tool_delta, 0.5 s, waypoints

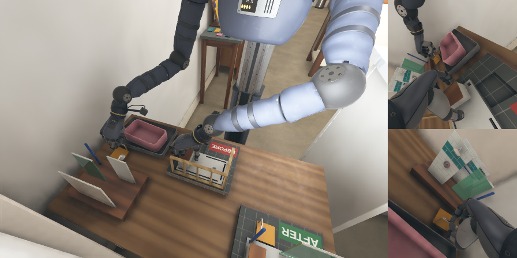R -331 609 474, -15 99 5, -33 0 -94, 0, tips 18 37 106, 19 51 108, 7 45 63, -10 42 56, -22 42 51. L -36 601 413, -3 99 -15, 93 -3 -36, 75, tips 15 -2 124, 24 -92 125, 7 -91 126, -10 -41 66, -21 -39 59. Base. Camera 1487, 0 73 68, 100 1 0

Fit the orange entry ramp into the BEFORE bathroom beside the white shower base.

R498500484500500500501t501509495i502491494m500500500r500500500l501499500 L500500500t500500500i500500500m500500500r500500500l500500499 B500500500
